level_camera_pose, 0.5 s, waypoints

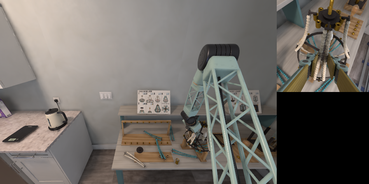R 579 764 672, 53 81 24, 40 1 -92, 30. Base. Camera 1026, 0 42 91, 100 0 0
R645691418553581524540501408030 B500500500

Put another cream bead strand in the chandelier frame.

R645693418553582523540501408000
